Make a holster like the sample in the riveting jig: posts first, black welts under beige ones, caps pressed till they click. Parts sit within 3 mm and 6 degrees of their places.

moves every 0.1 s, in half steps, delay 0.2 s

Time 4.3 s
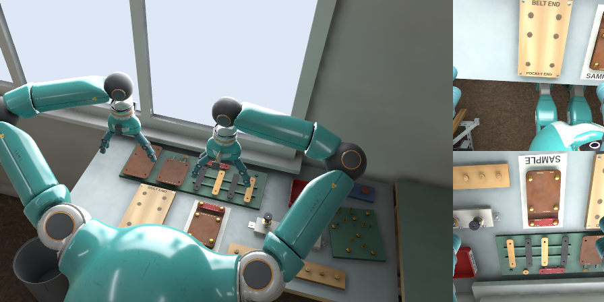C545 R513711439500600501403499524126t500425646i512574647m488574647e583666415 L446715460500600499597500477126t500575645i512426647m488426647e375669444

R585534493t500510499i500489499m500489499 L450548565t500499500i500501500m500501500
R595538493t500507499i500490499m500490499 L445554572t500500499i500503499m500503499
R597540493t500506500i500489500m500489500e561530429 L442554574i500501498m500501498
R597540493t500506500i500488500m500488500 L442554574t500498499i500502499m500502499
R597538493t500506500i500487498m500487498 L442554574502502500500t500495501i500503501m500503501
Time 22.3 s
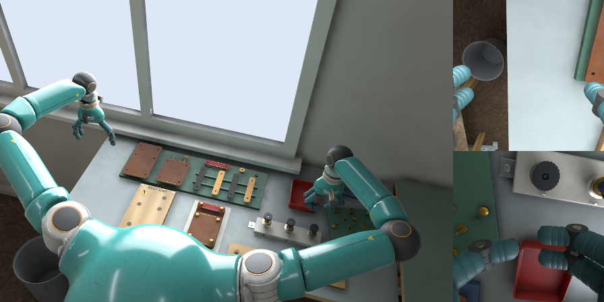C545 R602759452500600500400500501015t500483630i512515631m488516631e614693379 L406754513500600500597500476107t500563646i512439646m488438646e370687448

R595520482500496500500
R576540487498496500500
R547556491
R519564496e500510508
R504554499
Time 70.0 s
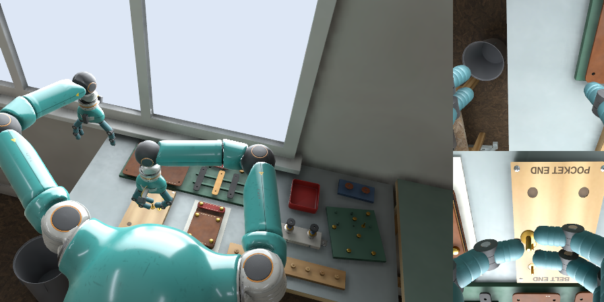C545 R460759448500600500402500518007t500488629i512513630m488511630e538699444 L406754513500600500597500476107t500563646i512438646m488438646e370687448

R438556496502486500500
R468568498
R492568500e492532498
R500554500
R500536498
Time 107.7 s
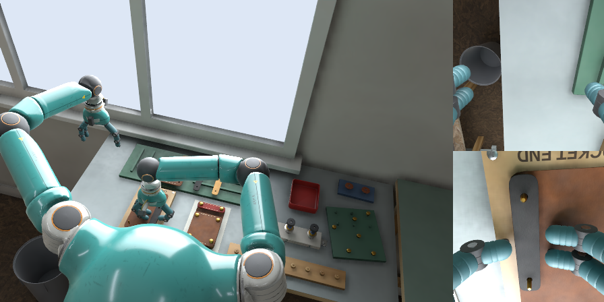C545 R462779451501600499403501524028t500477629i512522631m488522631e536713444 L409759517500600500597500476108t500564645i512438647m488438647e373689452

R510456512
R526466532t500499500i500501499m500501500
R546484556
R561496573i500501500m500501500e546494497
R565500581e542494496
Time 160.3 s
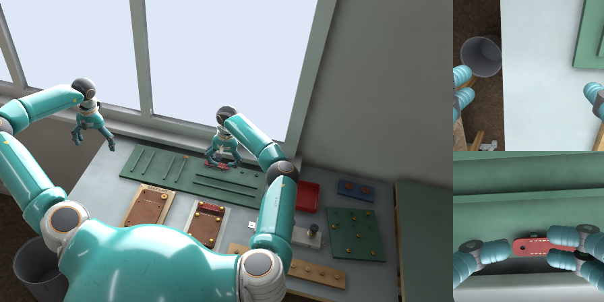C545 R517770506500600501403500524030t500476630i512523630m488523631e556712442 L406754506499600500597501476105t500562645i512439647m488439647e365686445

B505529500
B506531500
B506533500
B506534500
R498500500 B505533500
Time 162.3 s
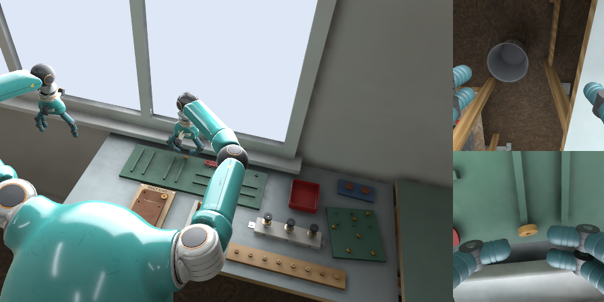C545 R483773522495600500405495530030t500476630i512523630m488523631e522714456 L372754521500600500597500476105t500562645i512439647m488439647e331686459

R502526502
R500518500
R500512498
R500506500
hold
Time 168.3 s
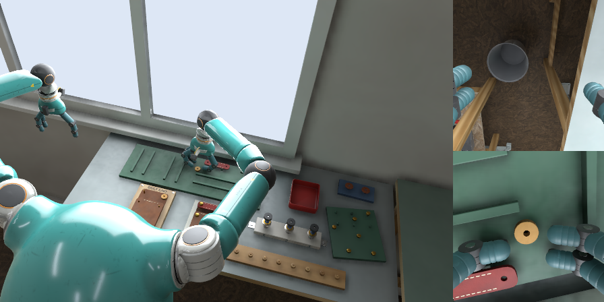C545 R496781512488599501408489537030t500476629i512523631m488522630e542719448 L372754521500600500597500476105t500562645i512439647m488439647e331686459

R499472494501486486500
R499480494500490490500
R500488498499492494500
R500494500
R500498500
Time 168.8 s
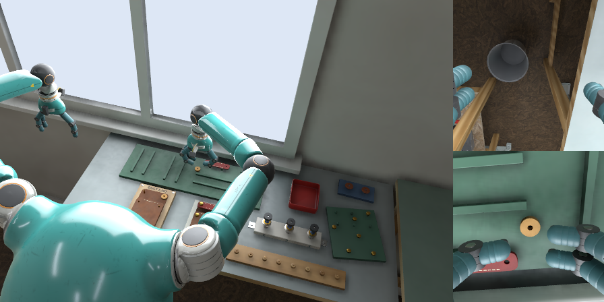C545 R496774510499600500403499526030t500476629i512523631m488522630e540715449 L372754521500600500597500476105t500562645i512439647m488439647e331686459

hold
hold
R498506498
R499516496
R497524493
R497528493
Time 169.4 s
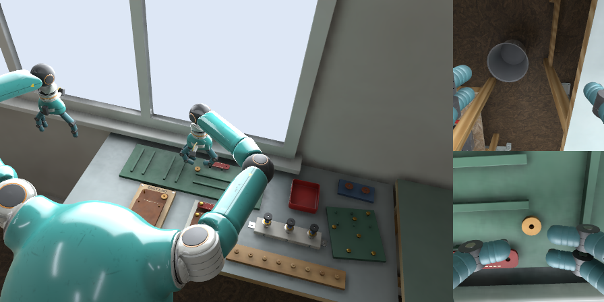C545 R496774510500600500403500524030t500476629i512523631m488522630e540714449 L372754521500600500597500476105t500562645i512439647m488439647e331686459

R499526496
R498522498
R500514500
hold
R500500500
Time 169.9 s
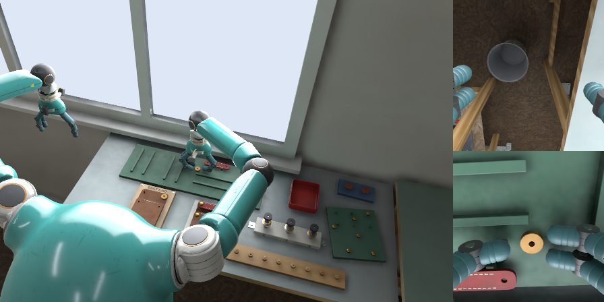C545 R495781509500600500403500524030t500476629i512523631m488522630e540718449 L372754521500600500597500476105t500562645i512439647m488439647e331686459

hold
R500502500
R500504500
Rt500506501i500495500m500495501
Rm500495500
Rt500505500i500495500
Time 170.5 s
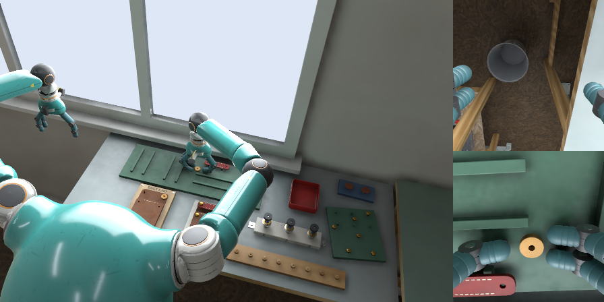C545 R495782509500600500403500524030t500476629i512523630m488522630e540718449 L372754521500600500597500476105t500562645i512439647m488439647e331686459

Rt500503500i500495500m500495500
R500502500i500495500m500495500
Rt500502500i500495500m500495500
Rt500503500i500495500m500495500
Rt500504500i500495500m500495500
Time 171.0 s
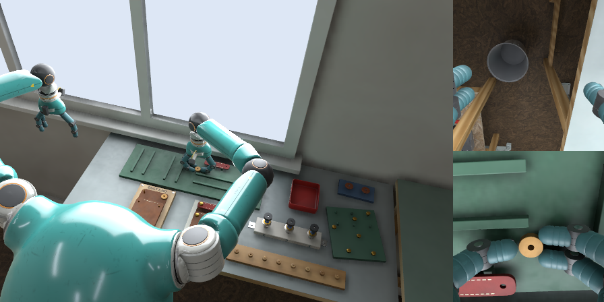C545 R496782509500600500403500524015t500482630i512515631m488514630e540718449 L372754521500600500597500476105t500562645i512439647m488439647e331686459

Rt500499500i500495500m500495500
R500504500t500500499i500499499m500500499
R500504500t500503498i500498498m500499498
Rt500504498
Rt500504498i500498499m500498499
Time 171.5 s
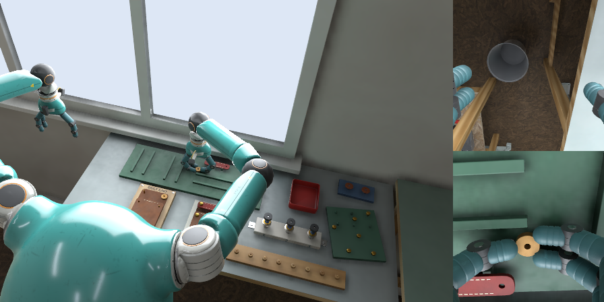C545 R495782509500600500403500524012t500482630i512512631m488511630e540718449 L372754521500600500597500476105t500562645i512439647m488439647e331686459

Ri500497499
Rt500503499
hold
hold
R500492500
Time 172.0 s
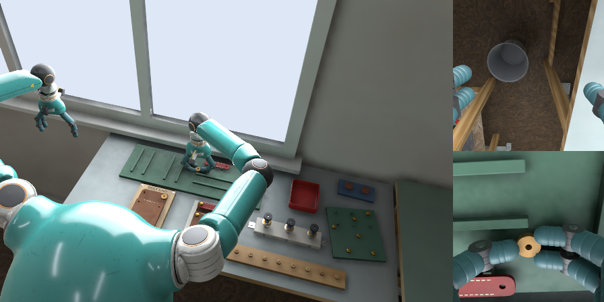C545 R495782509500600500403500524012t500484629i512513630m488512630e540719449 L372754521500600500597500476105t500562645i512439647m488439647e331686459

R500482498
R497464495
R492456488
R472466476
R448482465
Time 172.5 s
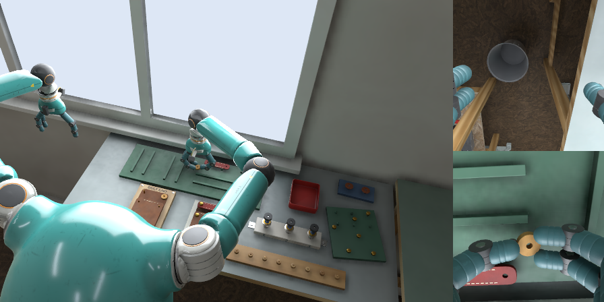C545 R495776508500600500403500524011t500484629i512512631m488512630e541717449 L372754521500600500597500476105t500562645i512439647m488439647e331686459

R428496453
R417502445500500502500
R414506442e473506513
R414506442e466504516
R413504444500500502500e462504517
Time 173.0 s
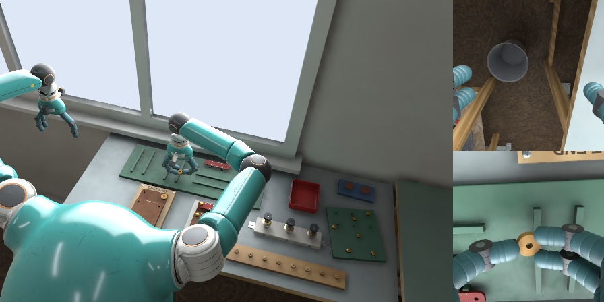C545 R478773496499600500403499524011t500484629i512512631m488512630e538716450 L372754521500600500597500476105t500562645i512439647m488439647e331686459

R419504447
R430504453
R444504462500500502500
R460502474
R473502482
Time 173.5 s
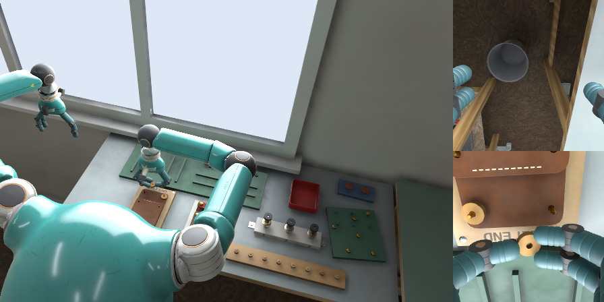C545 R456775481499600500403499524011t500484629i512512631m488512630e528717454 L372754521500600500597500476105t500562645i512439647m488439647e331686459

R484502489
R493500494
hold
R498500500
hold
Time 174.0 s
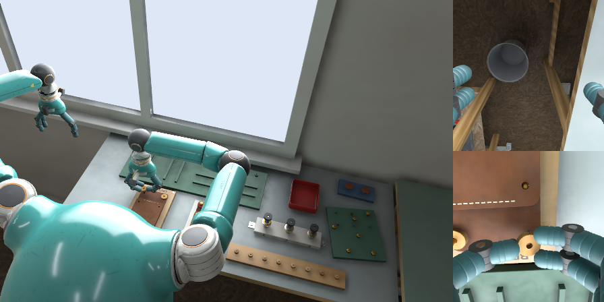C545 R451775478498600500403498524011t500484629i512512631m488512630e523718456 L372754521500600500597500476105t500562645i512439647m488439647e331686459

hold
hold
R502498500502500509500
R504496501505500517500
R504498501504500513500
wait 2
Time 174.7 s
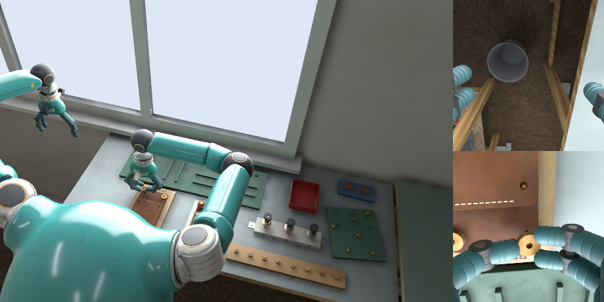C545 R451775478492600502403491524011t500484629i512512631m488512630e527720454 L372754521500600500597500476105t500562645i512439647m488439647e331686459

hold
hold
R500500500500500502500
R500500498498500508500
R500500498497500514500
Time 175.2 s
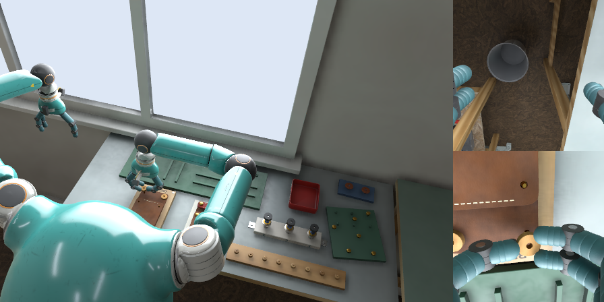C545 R451775478490599502403489524011t500484629i512512631m488512630e528720454 L372754521500600500597500476105t500562645i512439647m488439647e331686459

R500502498
R500504500
R500506500
R500508500
R500508500
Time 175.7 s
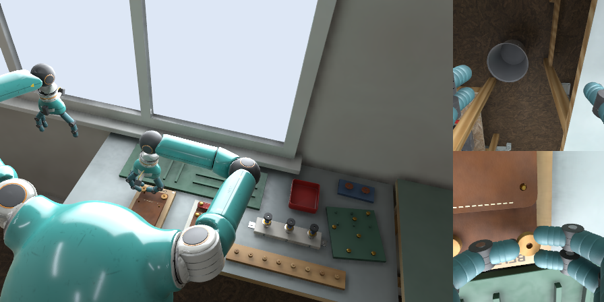C545 R450775478483599501404483524011t500484629i512512631m488512630e531722452 L372754521500600500597500476105t500562645i512439647m488439647e331686459

R500508500
R500510500
R500510500
R500508500
R500506500t500502500i500496498m500497499
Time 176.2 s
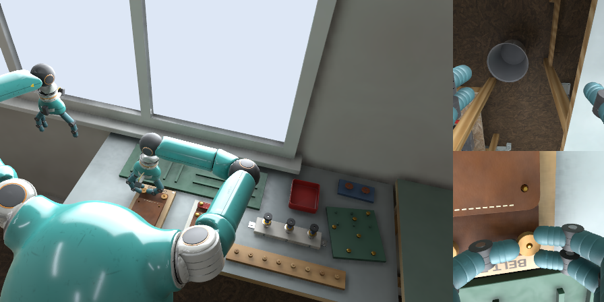C545 R450778478483599501404483524011t500484629i512512631m488512630e531723452 L372754521500600500597500476105t500562645i512439647m488439647e331686459

hold
hold
hold
hold
Rt500501499i500499499m500499499
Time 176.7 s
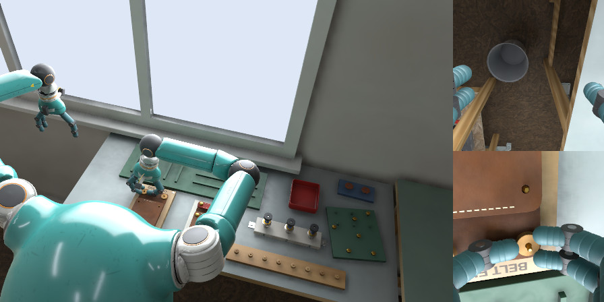C545 R450779478483599501404483524011t500483630i512512630m488511630e531724452 L372754521500600500597500476105t500562645i512439647m488439647e331686459

Rt500500499i500500501m500501500
Rt500498500i500502500m500502500
Rt500497500i500503500m500503500
Rt500495500i500504499m500504500
Rt500495500i500508500m500508500
Rt500497500
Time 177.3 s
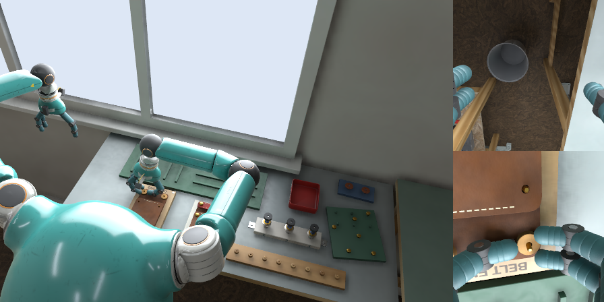C545 R450779478483599501404483524014t500482630i512513631m488513630e531724452 L372754521500600500597500476105t500562645i512439647m488439647e331686459

Rt500499500
hold
hold
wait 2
R500490500
R500474500
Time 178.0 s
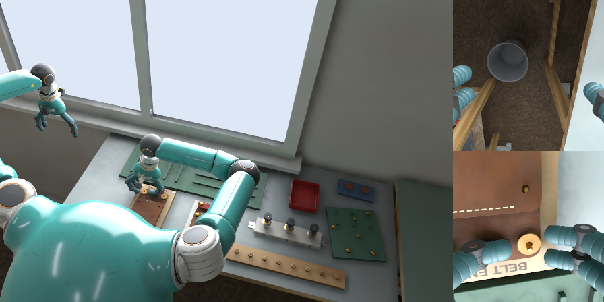C545 R450779478483599501404483524026t500478629i512521631m488521630e531724452 L372754521500600500597500476105t500562645i512439647m488439647e331686459

R502454502
R504442503
R516448509t500492500i500508500m500508500e512464500
R538468522500500498500t500487504i500516507m500517507
R562486537499500496500t500483512i500523516m500523516
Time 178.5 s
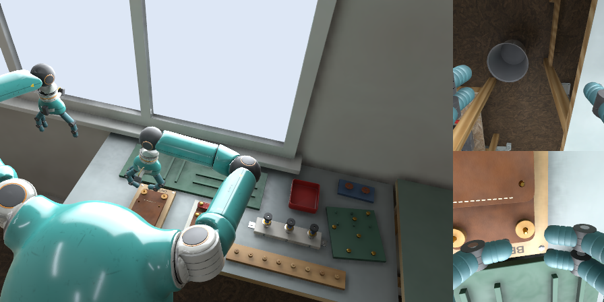C545 R451768478483599501404483524027t500477629i512521631m488521630e532717453 L372754521500600500597500476105t500562645i512439647m488439647e331686459

R576496546499500494500t500474515i500525514m500526514
R586500550500500492500t500473511i500524508m500524508
R589502553500500492500t500480505i500516502m500516502
R589502553500500492500
R587500552500500492500t500496500
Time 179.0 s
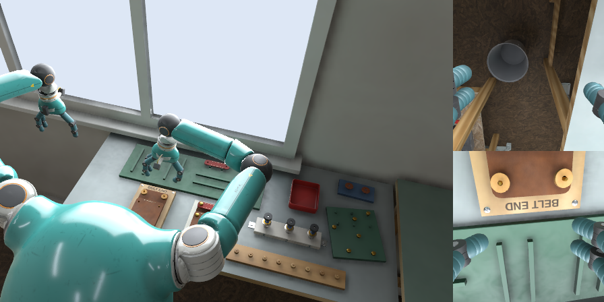C545 R468765488487599501404488524086t500448645i512552646m488552646e540715449 L372754521500600500597500476105t500562645i512439647m488439647e331686459

R587500552499500494500
R587500552500498492500i500501500
R587500552500498492500e507484495
R583498551502500492500
R574500546502500492500
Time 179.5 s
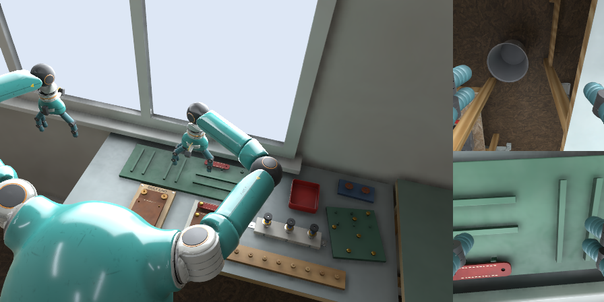C545 R493765502494600500403494523105t500438646i512560647m488560646e545713446 L372754521500600500597500476105t500562645i512439647m488439647e331686459

R562504537501500494500
R544506525501500496500
R524514513
R511516506500500498500
R504512503
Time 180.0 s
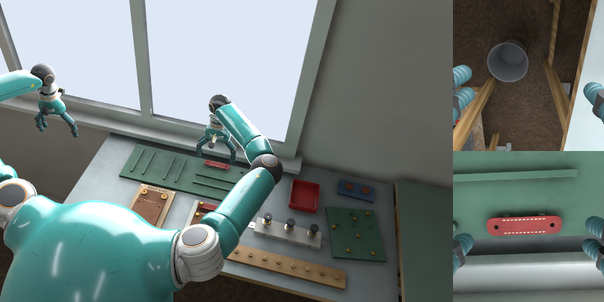C545 R512765513499600500403499523105t500438646i512561647m488560646e545711446 L372754521500600500597500476105t500562645i512439647m488439647e331686459

R500506502
R500504500
hold
hold
hold
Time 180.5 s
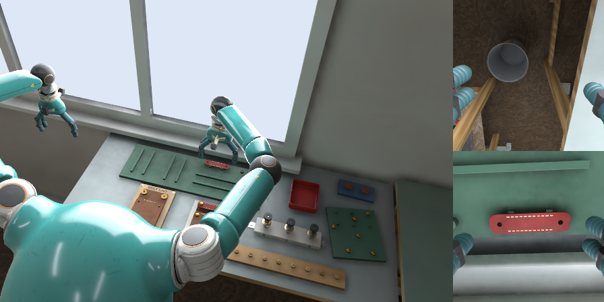C545 R513768514500600500403500523105t500438646i512561647m488560646e545712447 L372754521500600500597500476105t500562645i512439647m488439647e331686459

R500516498500502500500
R499532496
R498536498
R498530500
R500522500
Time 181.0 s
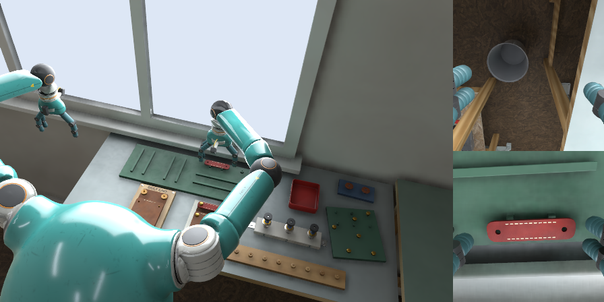C545 R513773514500600500403500524105t500438646i512561647m488560646e545714446 L372754521500600500597500476105t500562645i512439647m488439647e331686459

R500514500
hold
hold
Rt500505500i500496500m500495500
hold
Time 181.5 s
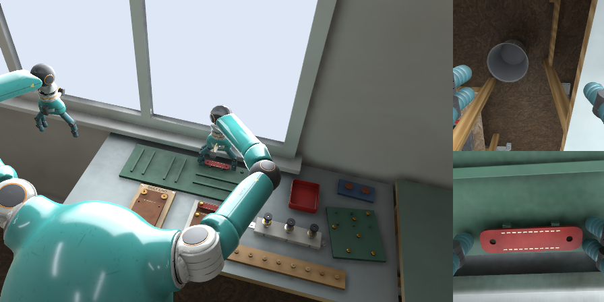C545 R513777514500600500403500524105t500438646i512561647m488560646e545717446 L372754521500600500597500476105t500562645i512439647m488439647e331686459

Rt500505500i500495500m500494500
Ri500495500m500494500
Ri500495500m500494500
Rt500498500i500495500m500499500
Rt500497500i500495500
Rt500501500i500499500m500498500
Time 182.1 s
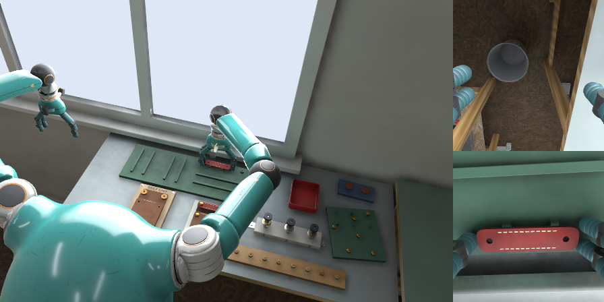C545 R513777514500600500403500524094t500443646i512554647m488553646e545717446 L372754521500600500597500476105t500562645i512439647m488439647e331686459

Rt500507501i500499501m500495501
Rt500511501i500497501m500492501
Rt500511501i500494501m500492501
Ri500493500
Ri500492500m500491500
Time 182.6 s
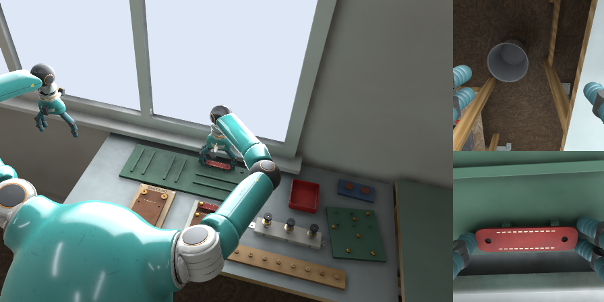C545 R513777514500600500403500524092t500443646i512553647m488552647e545717446 L372754521500600500597500476105t500562645i512439647m488439647e331686459

hold
Rt500510500i500493500
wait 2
R500488498
R499474496
R492462488
R480458480
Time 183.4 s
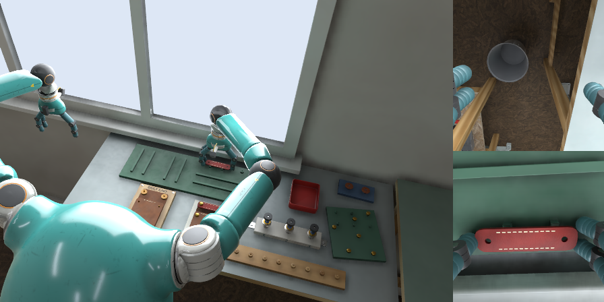C545 R513776514500600500403500524091t500443645i512552647m488551647e545716446 L372754521500600500597500476105t500562645i512439647m488439647e331686459

R456472467e507482497
R434490454e505490497
R421498445
R418500443
R416502442
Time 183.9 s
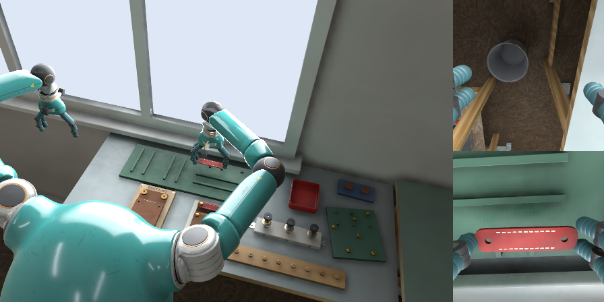C545 R502768505500600501403500524091t500443645i512552647m488551647e547712445 L372754521500600500597500476105t500562645i512439647m488439647e331686459

R414502442500498502500
R414500442
R416500442
R417500445498498500500e461498521
R423500446
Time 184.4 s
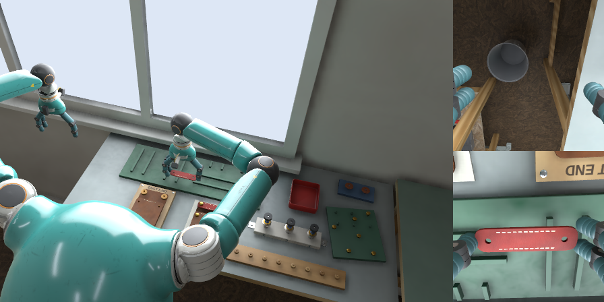C545 R480769490500600501403500523091t500443645i512552647m488551647e542714448 L372754521500600500597500476105t500562645i512439647m488439647e331686459

R434502454
R448506465
R468512477
R484516489
R495516497500500502500
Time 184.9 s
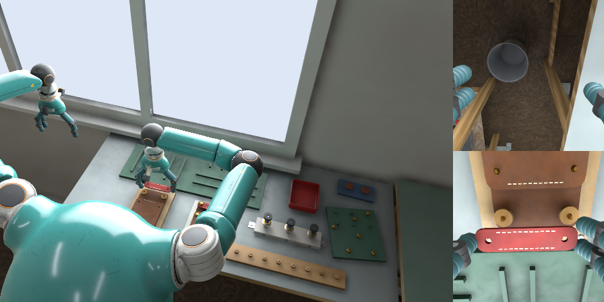C545 R461769477501600500403500523091t500443645i512552647m488551647e531715453 L372754521500600500597500476105t500562645i512439647m488439647e331686459

R500510500
hold
hold
hold
hold
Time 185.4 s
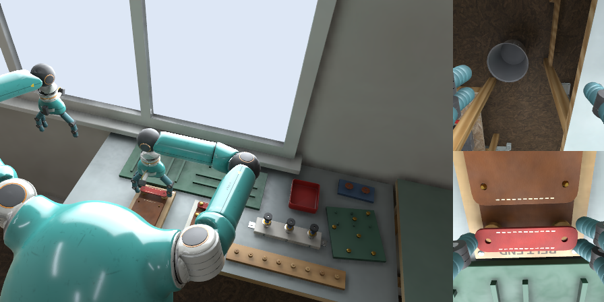C545 R459772476500600500403500522091t500443645i512552647m488551647e530717453 L372754521500600500597500476105t500562645i512439647m488439647e331686459

hold
R498502500
R498502500502500498500
R500504500503500496500
R500504500
R500506500
R500506500
R500506500
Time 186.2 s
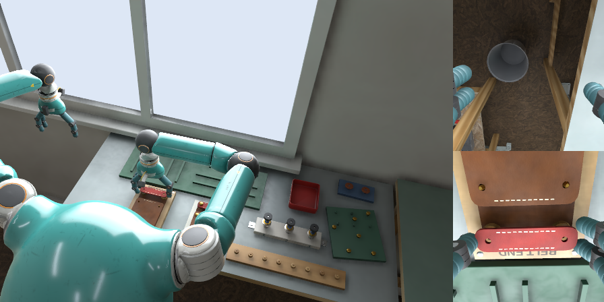C545 R459773475501600501403501523091t500443645i512552647m488551647e530717454 L372754521500600500597500476105t500562645i512439647m488439647e331686459

R500506500
R500506500
R500506500
hold
hold
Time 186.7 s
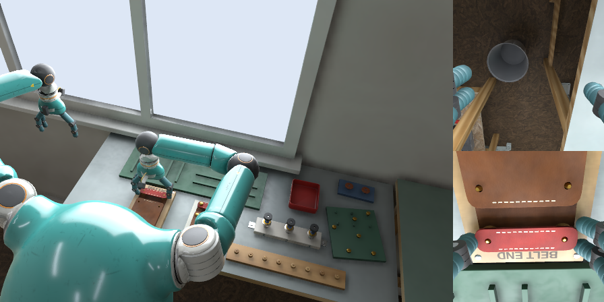C545 R459775476501600501403501523091t500443645i512552647m488551647e530718454 L372754521500600500597500476105t500562645i512439647m488439647e331686459

hold
Rt500505501i500497500m500496500
Rt500501500i500500501m500500501
Rt500498500i500501500m500501500
Rt500497500i500503500m500503500
Rt500496500i500504500m500503500
Rt500495500i500506500m500507500
Rt500498500
hold
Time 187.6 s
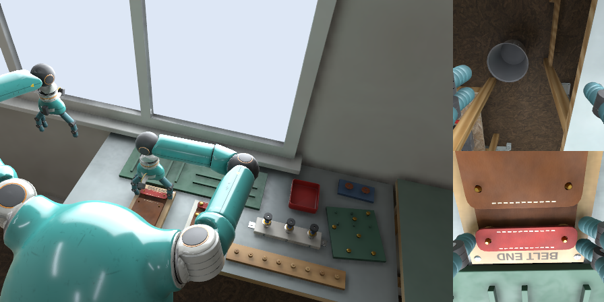C545 R459775475501600501403501523098t500440645i512555647m488554647e530719454 L372754521500600500597500476105t500562645i512439647m488439647e331686459

Rt500501500
Rt500501500
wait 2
R500490500
R500472500
R506448499
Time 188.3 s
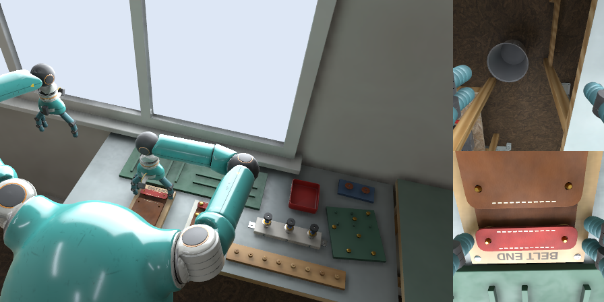C545 R459775475501600501403501523104t500439645i512559647m488560647e530718454 L372754521500600500597500476105t500562645i512439647m488439647e331686459

R517428497
R541432490t500509500i500493500m500492500
R571456482t500512500i500489500m500489500
R591480475t500511500i500489500m500489500e584482456
R599494473t500507500i500489499m500489498
